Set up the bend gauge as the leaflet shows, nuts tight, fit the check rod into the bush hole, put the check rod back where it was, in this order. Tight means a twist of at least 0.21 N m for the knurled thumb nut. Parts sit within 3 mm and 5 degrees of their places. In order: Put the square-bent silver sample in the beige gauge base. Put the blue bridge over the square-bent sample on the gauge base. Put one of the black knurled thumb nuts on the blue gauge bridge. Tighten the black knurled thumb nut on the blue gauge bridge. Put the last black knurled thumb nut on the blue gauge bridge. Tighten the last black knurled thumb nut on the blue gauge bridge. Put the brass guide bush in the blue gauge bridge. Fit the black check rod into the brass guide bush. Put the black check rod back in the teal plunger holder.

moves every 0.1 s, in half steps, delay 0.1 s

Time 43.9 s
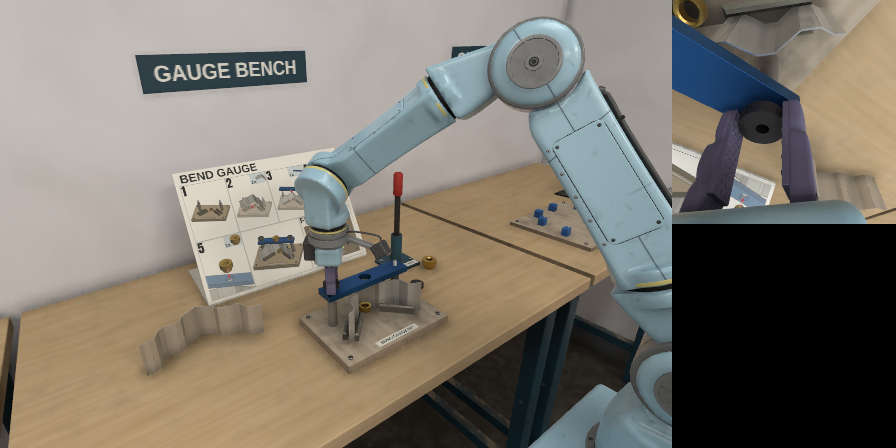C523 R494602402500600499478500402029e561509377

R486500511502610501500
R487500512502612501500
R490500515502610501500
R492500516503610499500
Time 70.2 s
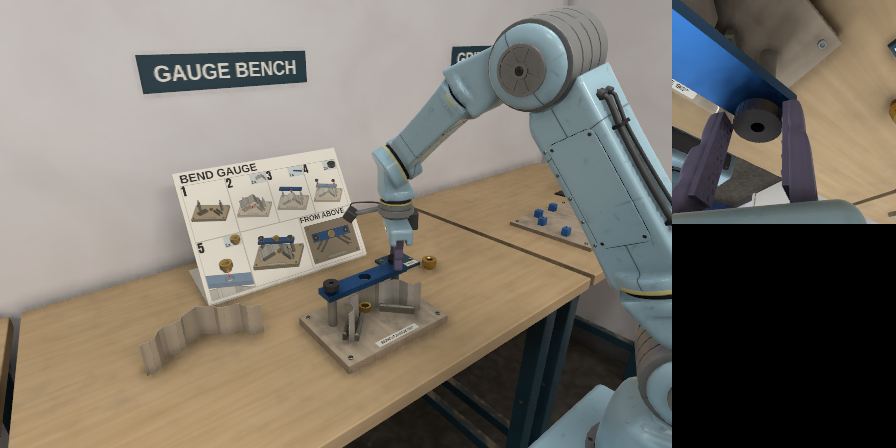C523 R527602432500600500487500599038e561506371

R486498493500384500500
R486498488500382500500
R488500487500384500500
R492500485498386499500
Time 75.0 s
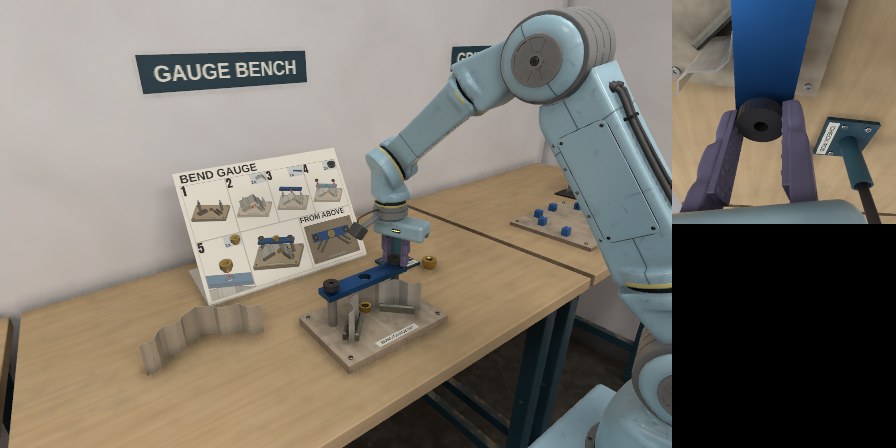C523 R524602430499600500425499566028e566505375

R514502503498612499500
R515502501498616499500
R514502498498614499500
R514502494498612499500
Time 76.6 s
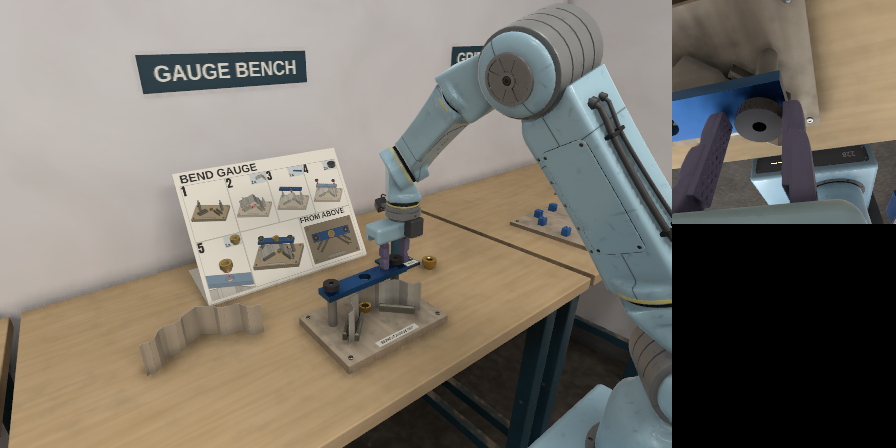C523 R530602429500600500583500556038e556507365

R495500511500432500500
R493500514499396502500
R489500512499386502500
R486498506500386500500
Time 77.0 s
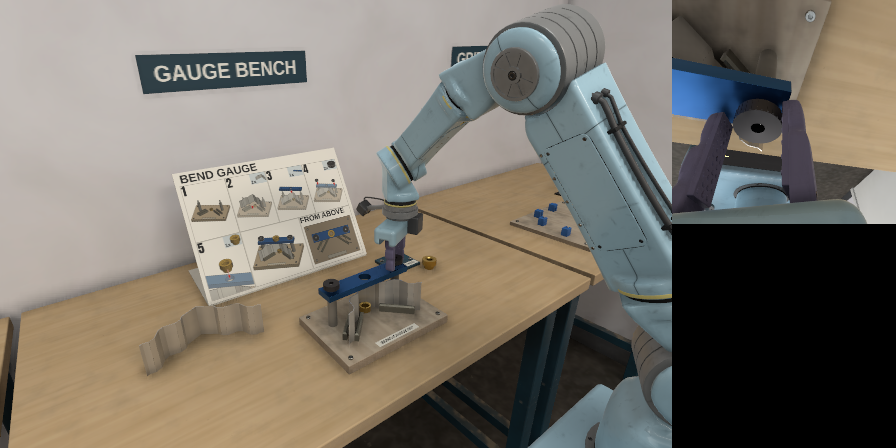C523 R529602432500600500531500595038e560506370

R481498502500384500500
R482500500500382500500
R484500496500382500500
R484500492499382502500
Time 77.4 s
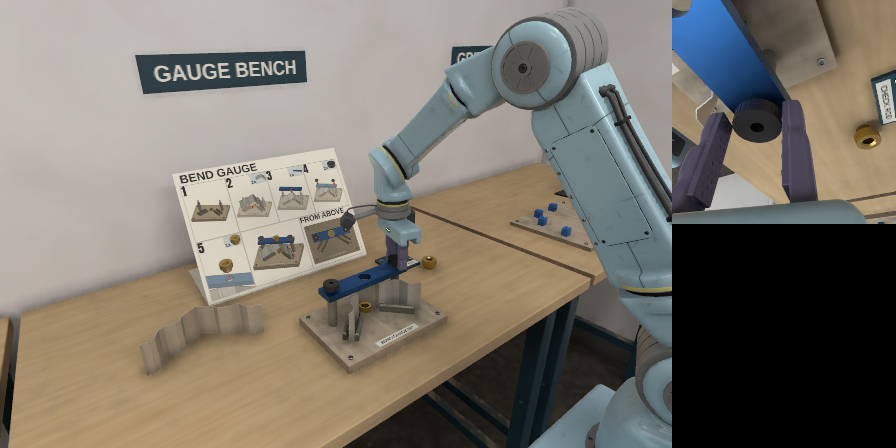C523 R525602432500600500456500590038e563506373

R488498487499384502500
R491500487500384500500
R495500484500384500500
R497500483500384500500
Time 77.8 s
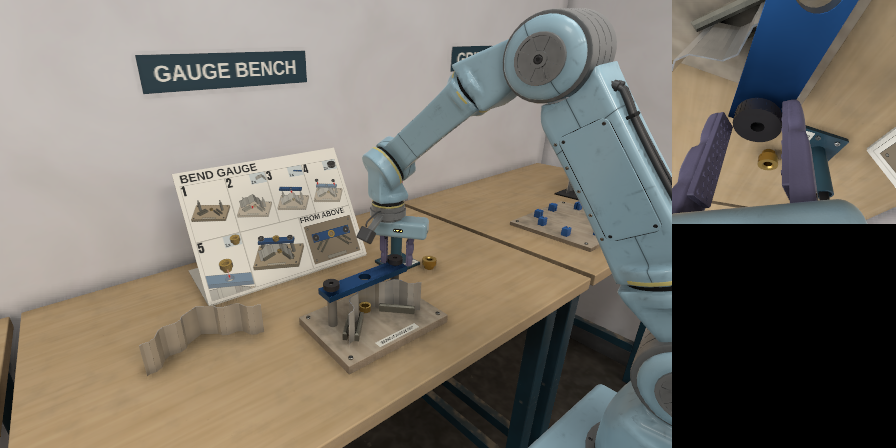C523 R523602428500600500401500511038e568505377

R502500483500386500500
R504500484500384500500
R507500486500386500500
R512500486500388500500
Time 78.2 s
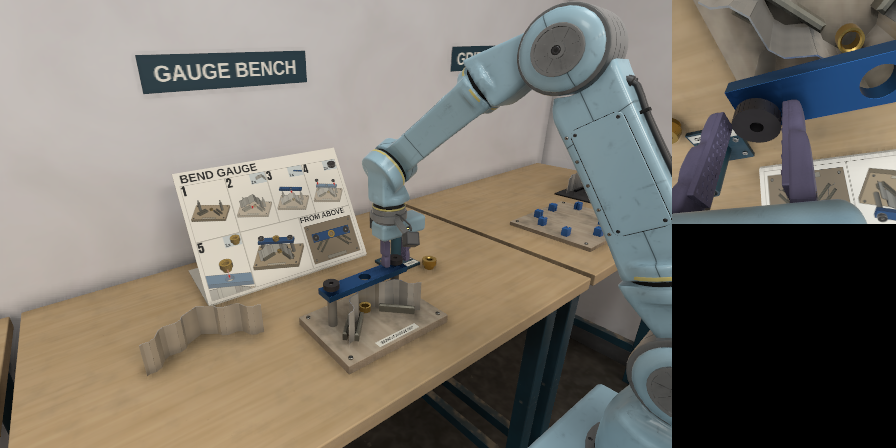C523 R523602425500600500420500439038e572504379

R514500489500390500500
R514500494500390500500
R515500497500392500500e531500518
R516500499500392500500
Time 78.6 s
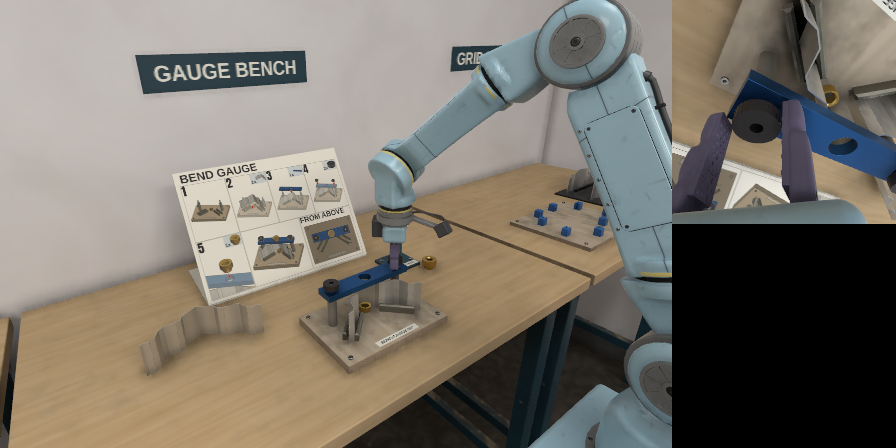C523 R527602423500600500502500400038e580503382

R516500504498396499500
R515500505498394499500
R513500509500394500500
R512500511500394500500
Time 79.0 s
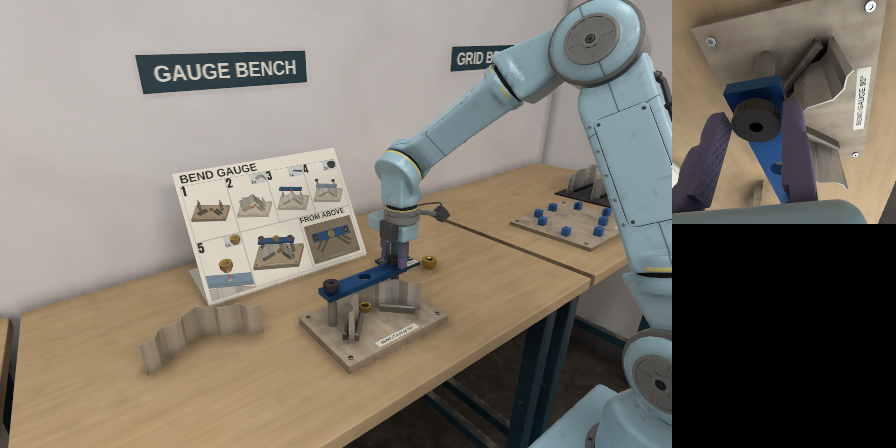C523 R530602424500600500573500431038e586504386

R509500513498394499500
R505500516498394499500
R502500514500404500500
R497500510500422500500
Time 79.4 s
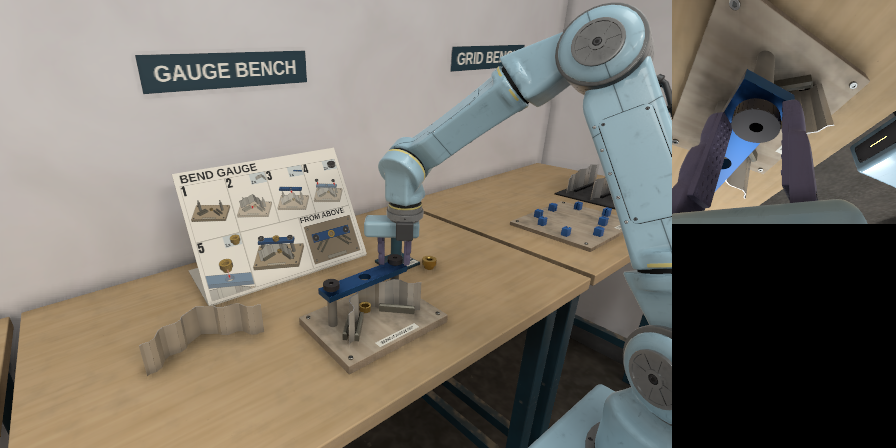C523 R531602427500600500600500493038e589505390

R496500507498448499500
R498502504498478499500
hold
R500500500
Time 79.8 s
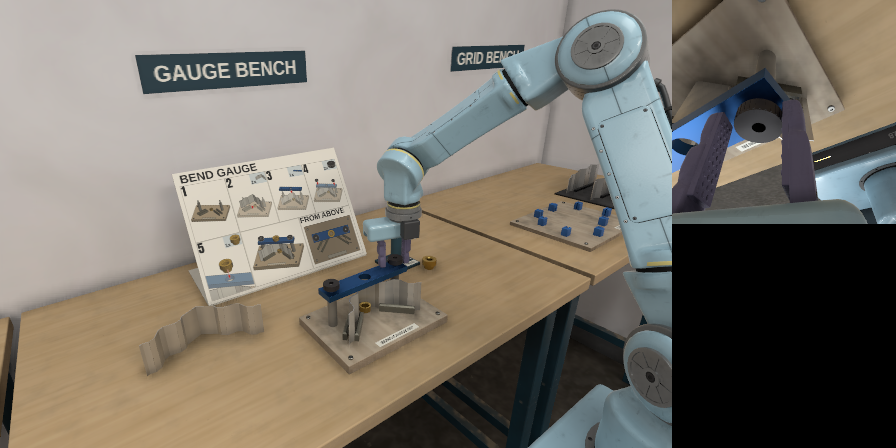C523 R531602428501600500597500524038e591507393

hold
R498500499500504500462
R499500497500514500500
R498500495502538501500
R498500490502572501500
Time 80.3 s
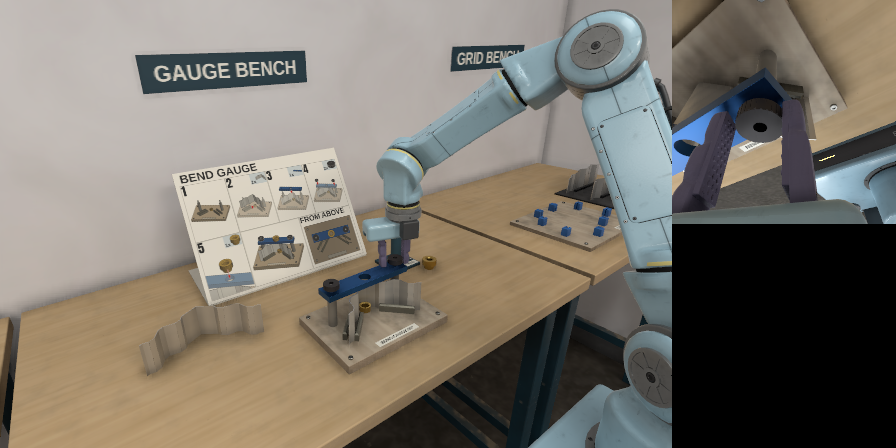C523 R531602428501600500598500520031e591507393

R497500487500598500500
R495500488499610502500
R492500489502608501500
R491500491502610501500
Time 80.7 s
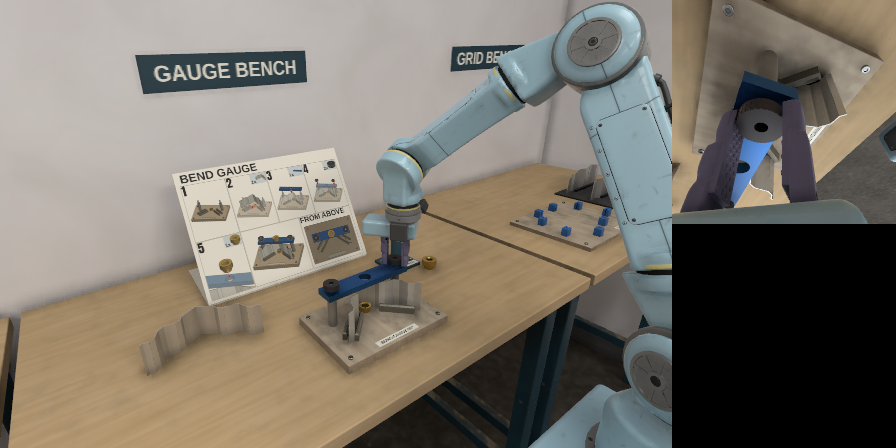C523 R530602426500600499584500446028e585504387

R490500493502608501500
R488500496502610501500
R487500498502612501500
R488500501502608501500
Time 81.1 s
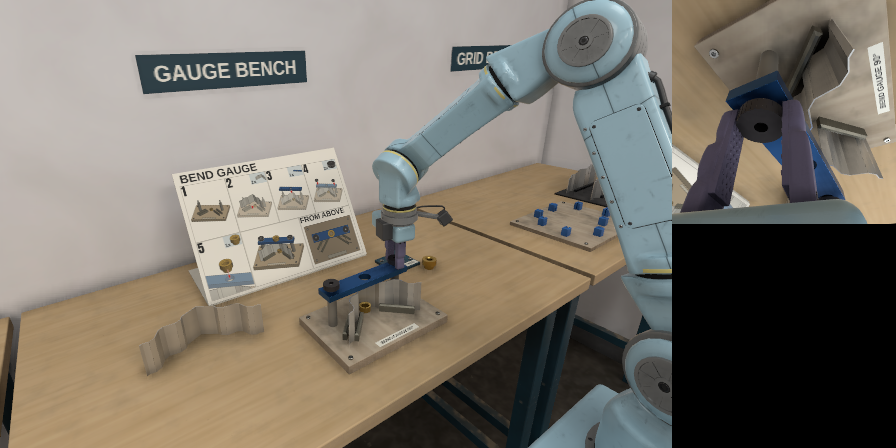C523 R528602424500600499527499404028e581504383

R487500503503610499500
R490500506501610498500
R491500509500608500500
R493500510500612500500
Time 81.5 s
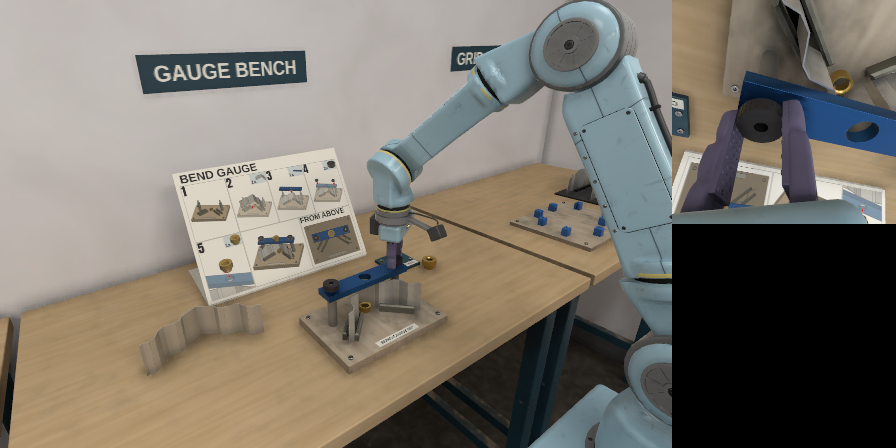C523 R525602425500600500448500415028e576504380

R495500513501614498500
R498500513501614498500
R500500513501616498500
R504500513501614498500
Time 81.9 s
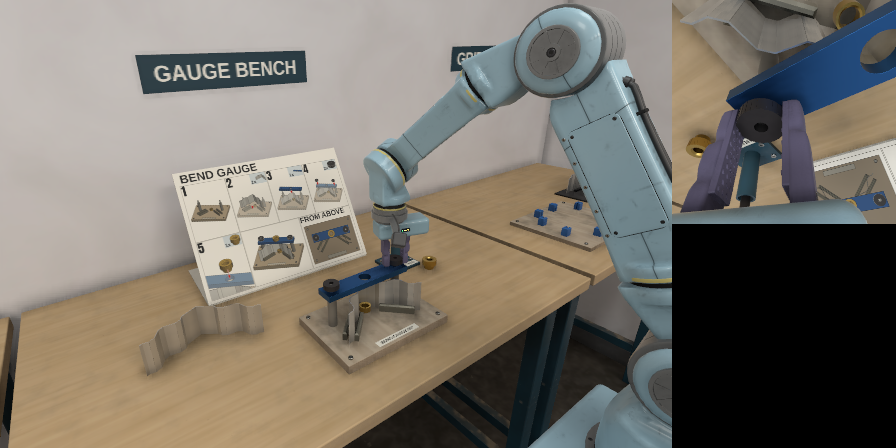C523 R523602427500600500401500483028e570505378

R507500513501616498500
R511500510500614500500
R512500508498614499500
R513500505498616499500
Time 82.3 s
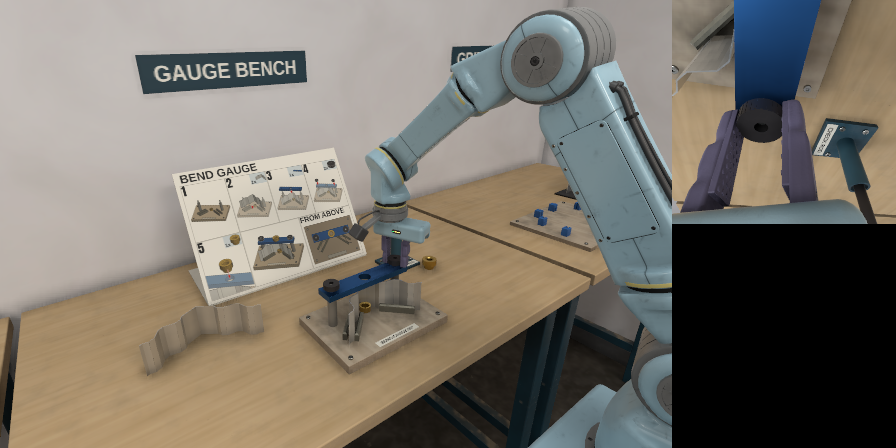C523 R524602430500600500423499563028e566505375

R514500503498614499500
R516500499498616499500
R515502497498614499500
R514502494498614499500
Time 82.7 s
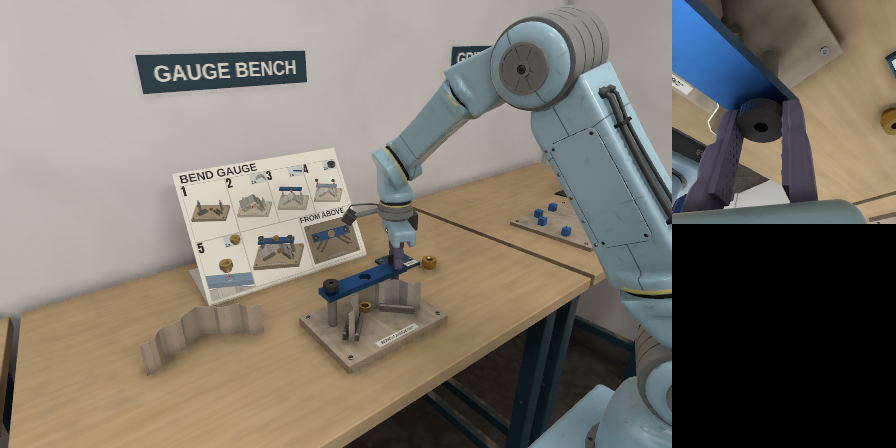C523 R527602431500600501499499600028e561506371

R513502491498614499500
R509502491498596499500e484504483
R506502492498570499500
R503502495498540499500
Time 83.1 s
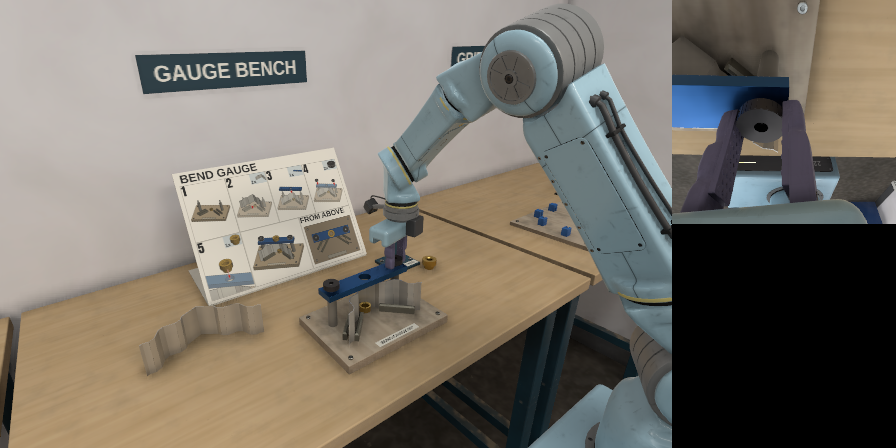C523 R530602430500600501572500570028e557507366

R502502496
hold
R501502498498500499500
hold
R501502498498498499514
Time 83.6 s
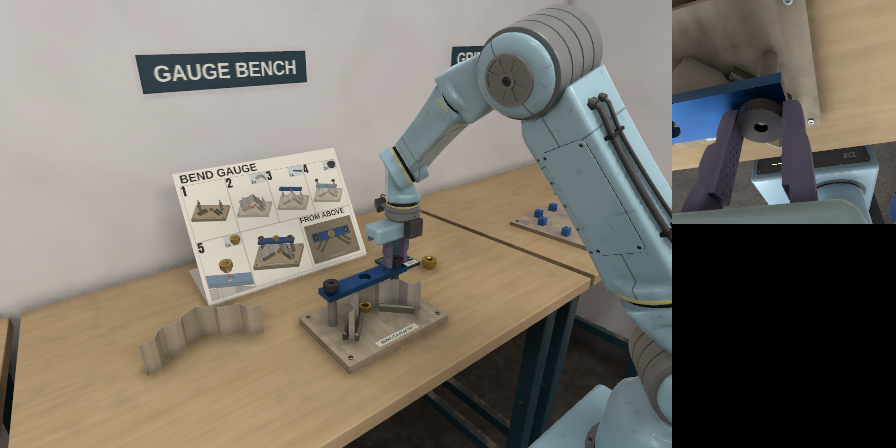C523 R530602430500600500583500555028e556507365

R501502498498498499510
hold
hold
R500500500500496500500
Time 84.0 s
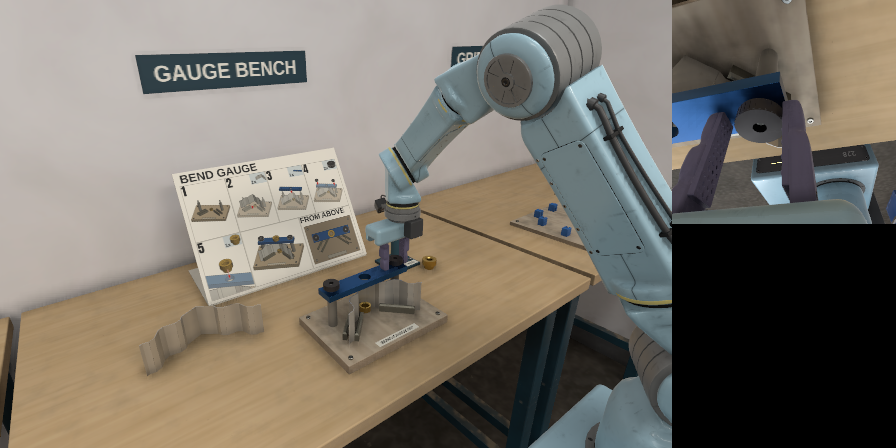C523 R530602429500600500583500556038e556507365

R497500505500460500500
R495500513499414502500
R490498515501390503500
R486498511502386501500
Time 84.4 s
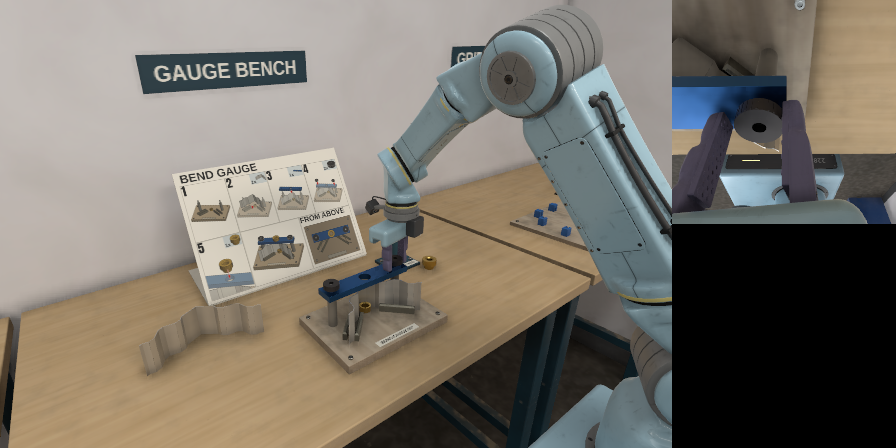C523 R530602431500600500561500579038e558507368

R482500504500382500500
R483500503500382500500
R484498496499382502500
R484498492500384500500
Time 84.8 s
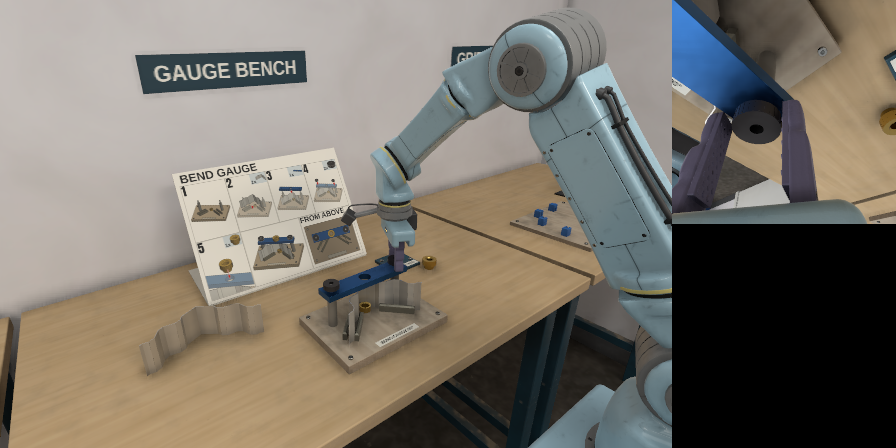C523 R526602432500600500478500598038e562506373

R487500491500386500500
R488500487500384500500
R492500485500386500500
R495500484500384500500
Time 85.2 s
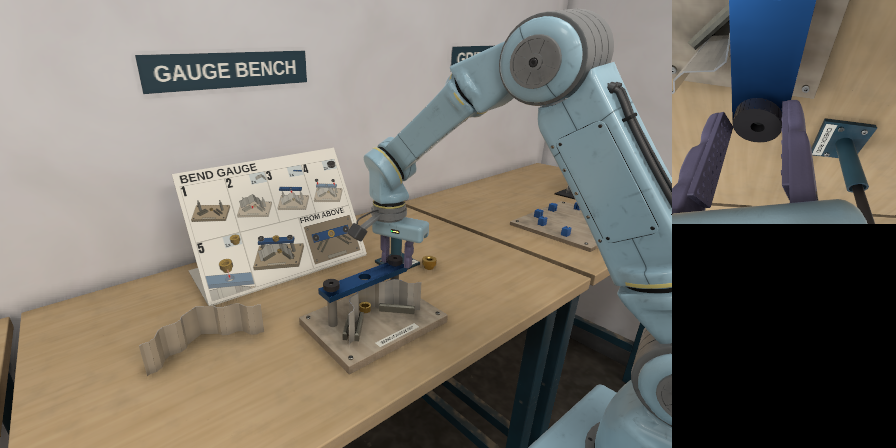C523 R523602430500600500411500545038e567506376

R499500484500382500500
R502500483500382500500
R506500483500384500500
R510500485500386500500
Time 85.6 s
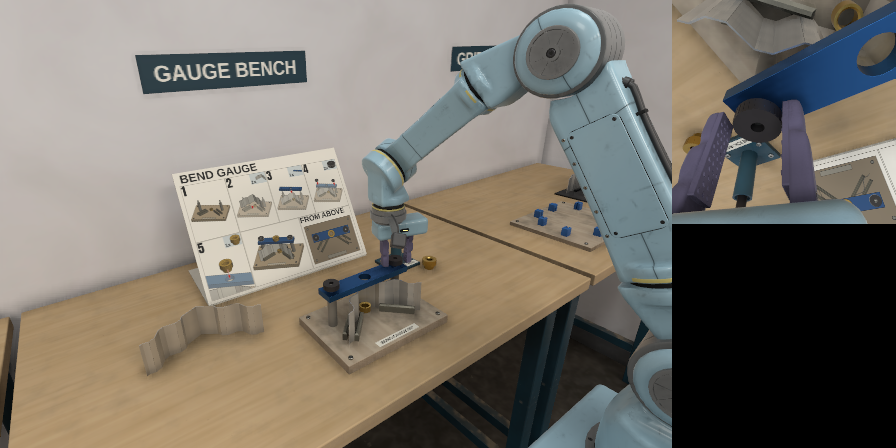C523 R523602426500600500408500461038e572505378

R513500488498390499500
R513500491498390499500
R516500495500390500500e531498518
R517500497500392500500
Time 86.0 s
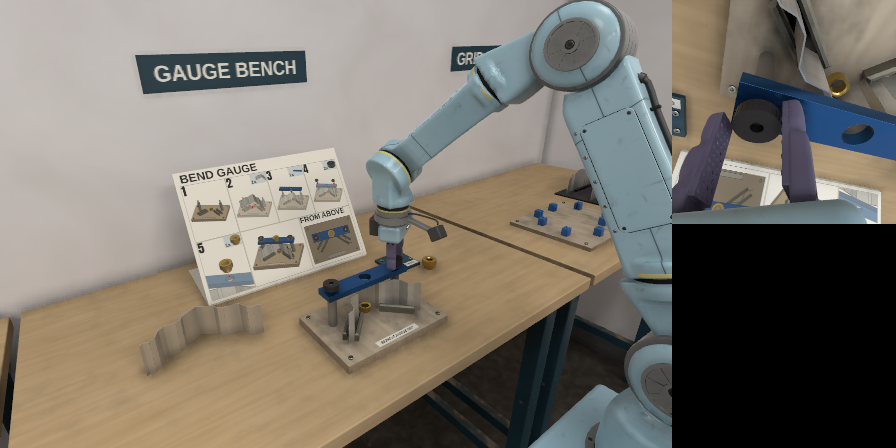C523 R525602424500600500468500405038e577504381

R517500502500392500500
R513502505500392500500
R514500507500394500500
R512500511498396499500
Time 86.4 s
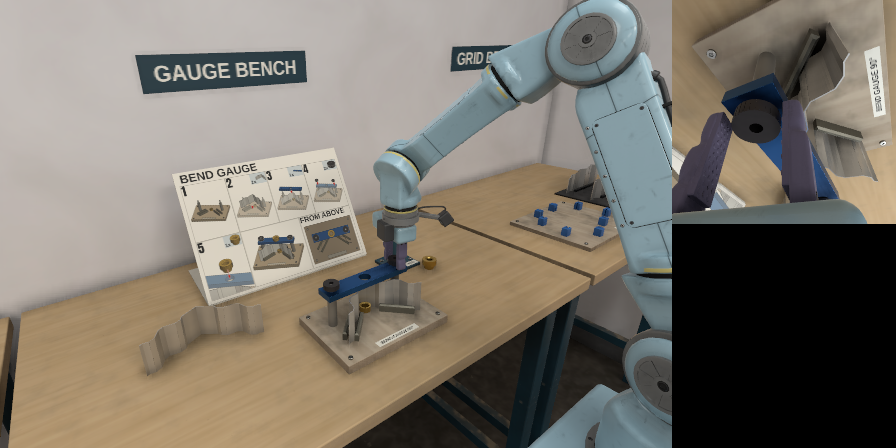C523 R529602424500600500548500412038e583503384

R510500512498394499500
R506500514498394499500
R506500514500396500500
R503500513499410502500
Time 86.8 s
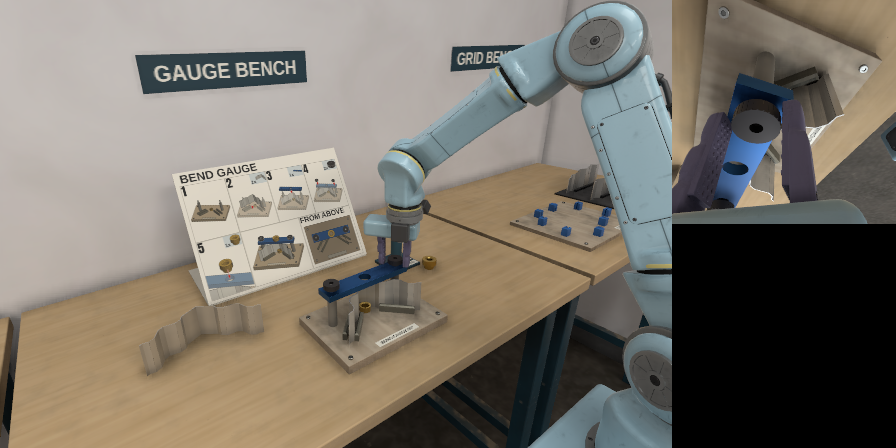C523 R531602426501600500596499472038e588505389

R497500510498432499500
R495500506500462500500
R497500501500486500500
hold
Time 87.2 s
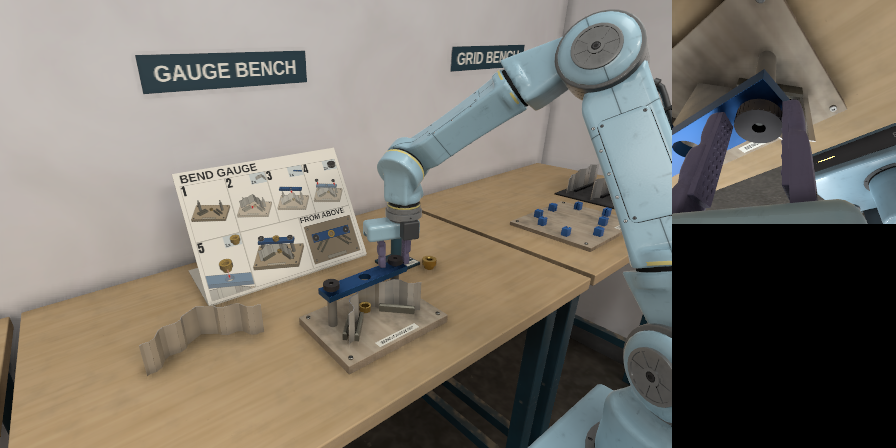C523 R531602428500600500597500523038e591507393

hold
R498500499500512500462
R499500497500526500500
R499500493500560500500
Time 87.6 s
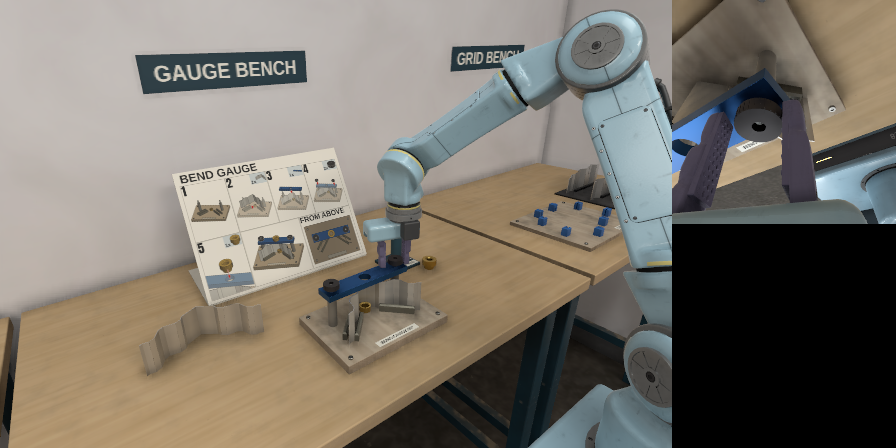C523 R531602428500600500598500522036e591507393

R499500488500594500500
R496500487502608501500
R495500488502608501500
R491500491502608501500
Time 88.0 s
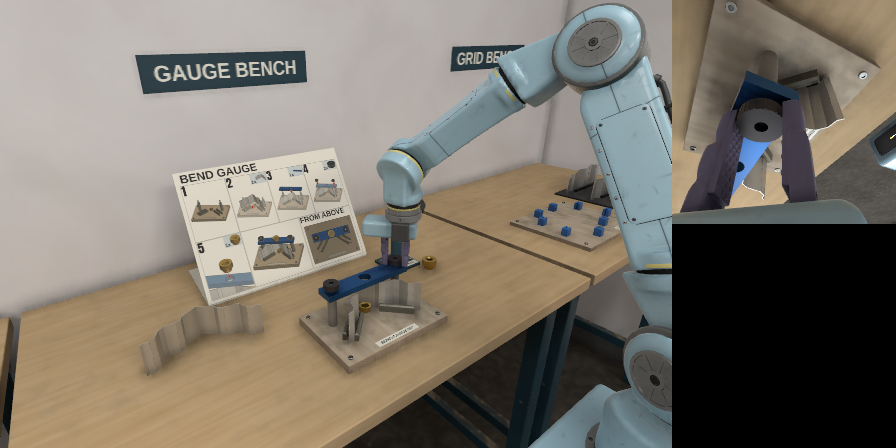C523 R530602426500600500592500462028e587505389

R490500493502610501500
R489500495502610501500
R488500496502610501500
R488500501502610501500
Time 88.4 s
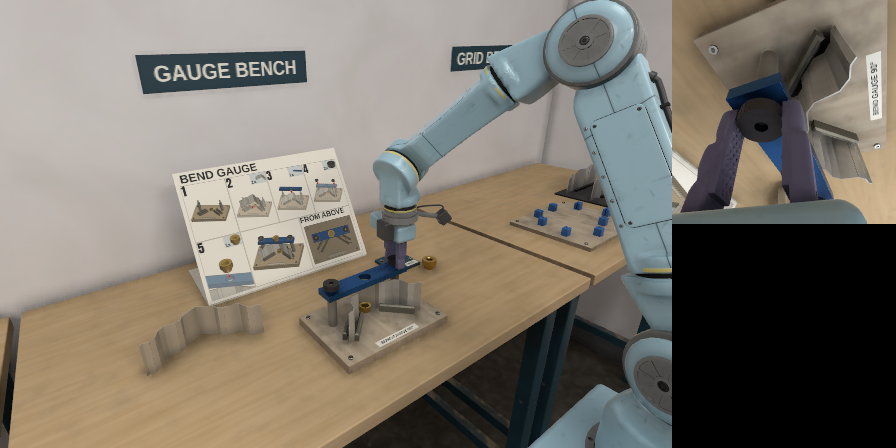C523 R528602424500600499525499403028e581504383

R487500503502608501500
R488500505503608499500
R489500508501610498500
R493500510501612498500
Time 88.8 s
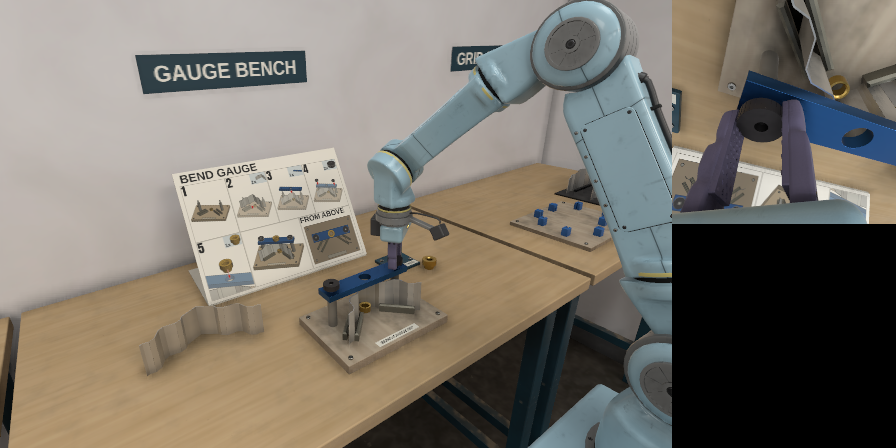C523 R525602425500600500445499416028e575504380

R494500512501612498500
R497500514501616498500
R500500513501614498500
R504500513501616498500
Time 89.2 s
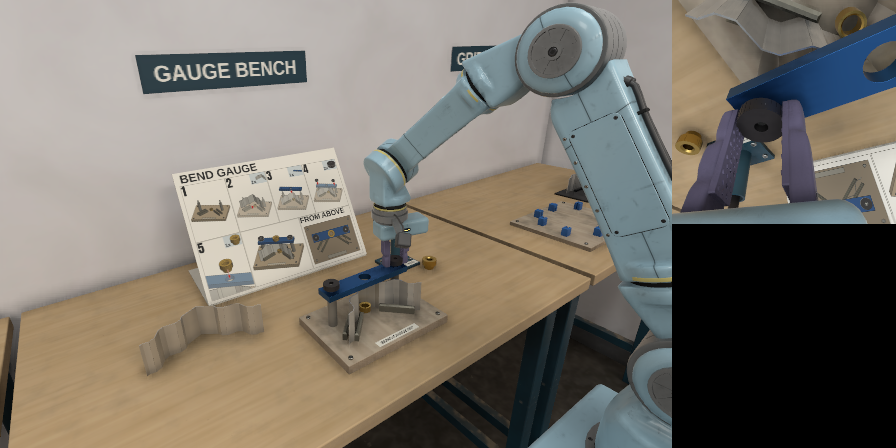C523 R523602427499600500403499475028e571505378

R507500513501616498500
R510502512499616497500
R511502510499616497500
R512502506499616497500
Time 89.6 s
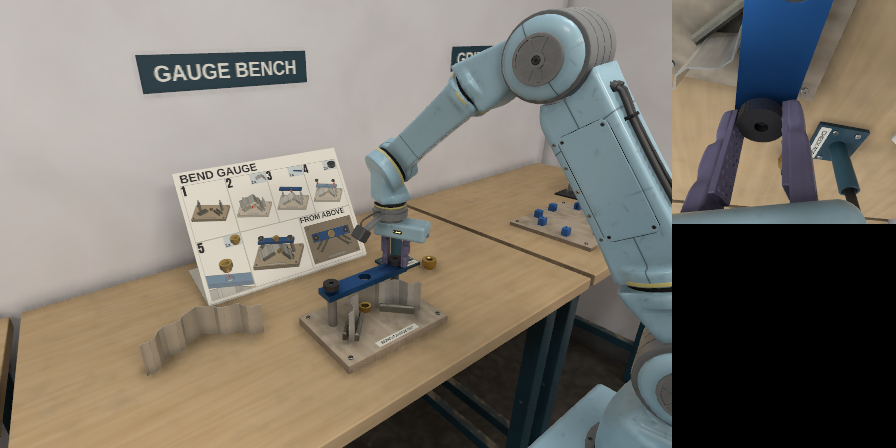C523 R524602430499600500419499558028e566505375

R514502503498614499500
R515502501498612499500
R516502499498616499500
R513502496498610499500
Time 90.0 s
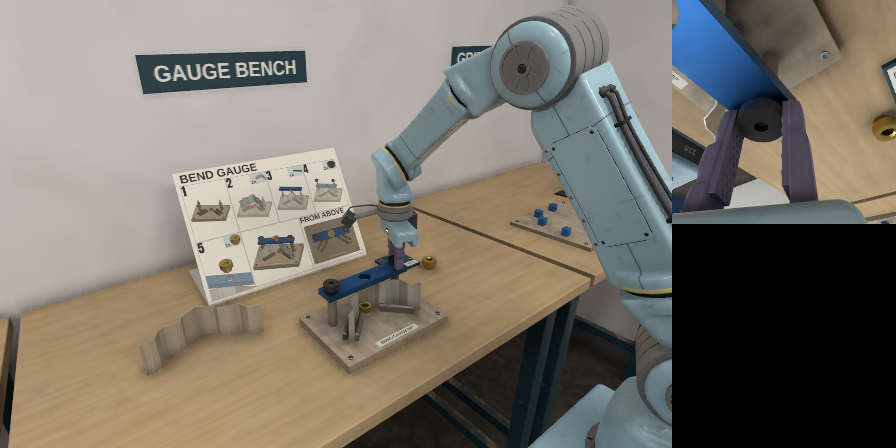C523 R527602431500600501491499600028e562506372

R513502493498598499500e486502484
R511502492498584499500e488502487
R506502492498572499500
R503502495500558500500
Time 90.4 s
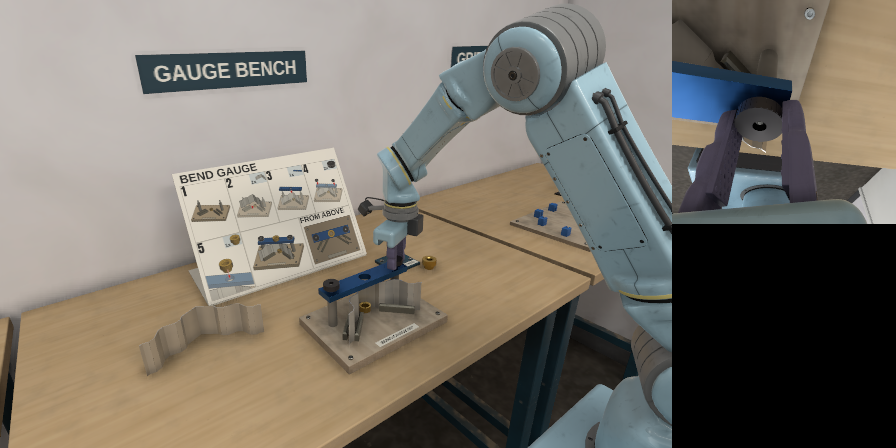C523 R530602430500600500559500581029e558506368

R502502496500540500500
R502502496500526500500
hold
hold
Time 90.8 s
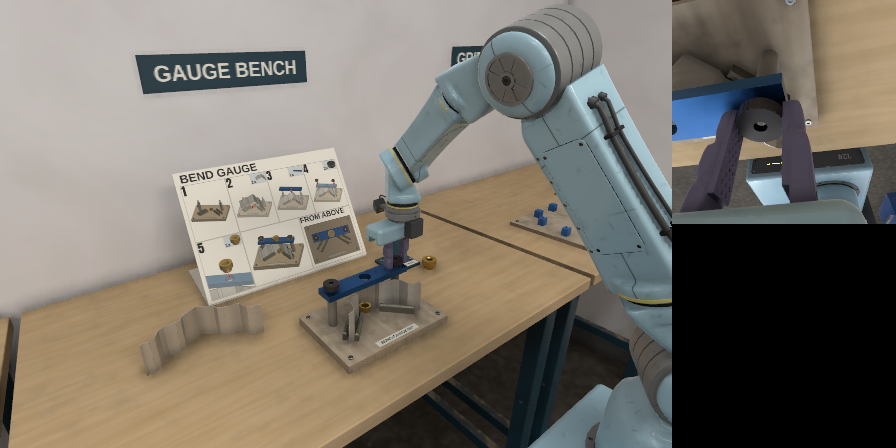C523 R530602430500600500582500558028e556507365

R501502498500514500500
R502502496500524500500
R501502498498520499500
hold
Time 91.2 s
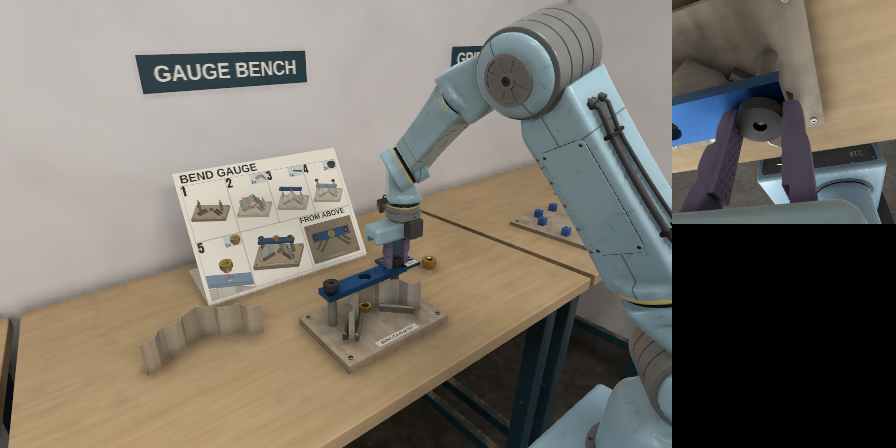C523 R530602429500600500586500551028e556507365

hold
R500502500500502500525
hold
hold
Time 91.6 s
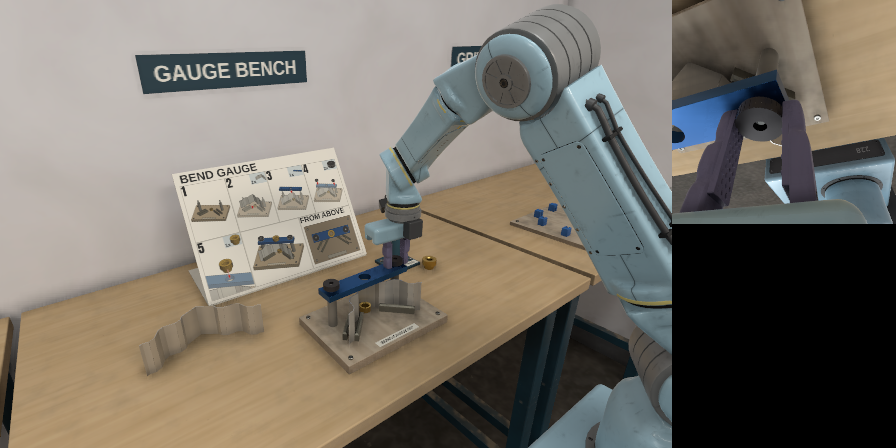C523 R530602429500600500588500548029e555507365

hold
hold
hold
R500498500
R504488502
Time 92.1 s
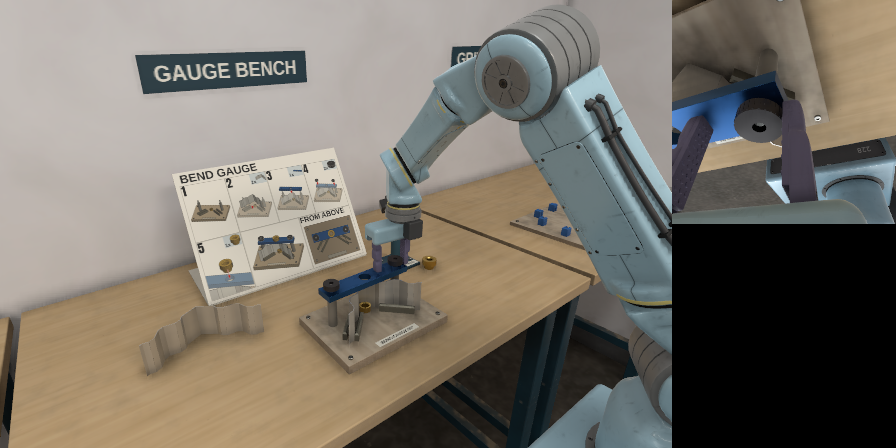C523 R530603429500600500588500547054e555507365

R511476505
R537466519500504500500
R563462534500506500500
R578470553500508500500
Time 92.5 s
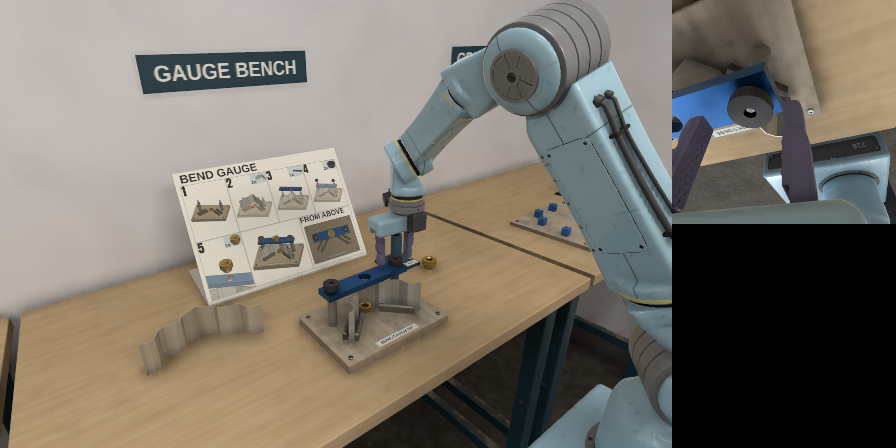C523 R534598431500600500589500546054e558505364

R579484565500510500500
R575498578500510500500
R568508586500510500500
R552530587501510498500
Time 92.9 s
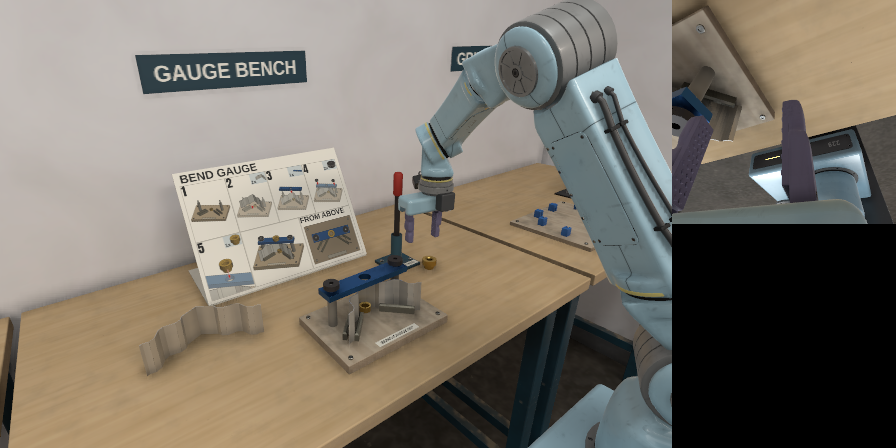C523 R551594445500600500592500540054e563506373

R535554581501508498500
R518574570502506501500
R507582557502504501500
R500570540500504500500
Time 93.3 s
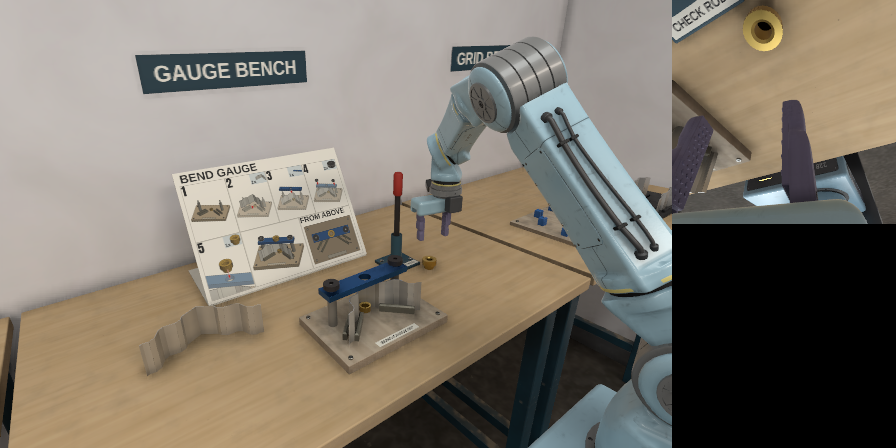C523 R560607464500600500594500534054e559519393

R496550525
R498524513
R498508504
hold
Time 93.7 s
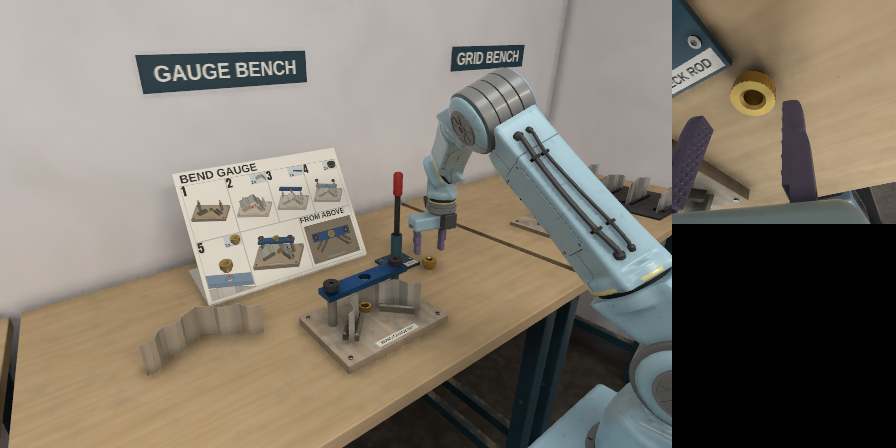C523 R560616469500600499595500533054e557524398

hold
R497516496
R495532493e497508505
R492538494e495510509
